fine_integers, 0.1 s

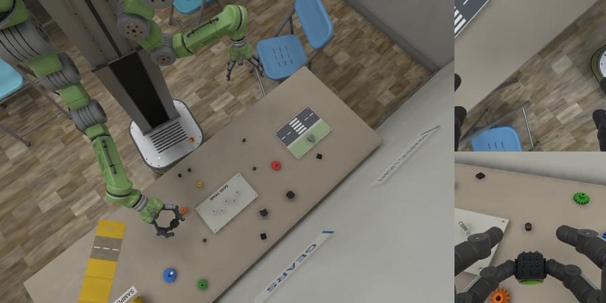R 654 -145 148, 73 35 -59, 43 -90 0, 50, tips 18 -33 147, 18 33 147, -18 22 145, -18 -22 145. L 259 423 216, 33 7 -94, -51 -82 -24, 126, tips 18 74 147, 18 -74 147, -18 -74 147, -18 74 147. Base. Camera 759 4 1163, -24 17 -96, 52 85 2
65367,-14487,14761,-25720,-5750,-13081,4963,1842,-3295,14682,1842,3268,14664,-1842,2150,14518,-1842,-2180,14528,25887,42251,21551,-28199,8517,-4482,12610,1842,7402,14656,1842,-7409,14653,-1842,-7409,14653,-1842,7410,14652,0,0,0

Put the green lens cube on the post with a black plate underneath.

65573,-14214,14654,-25754,-5766,-13059,4972,1842,-3293,14686,1842,3278,14680,-1842,307,13850,-1842,-316,13846,26098,42539,21351,-28229,8525,-4481,12610,1842,7402,14656,1842,-7410,14652,-1842,-7410,14652,-1842,7410,14652,1586,2041,733
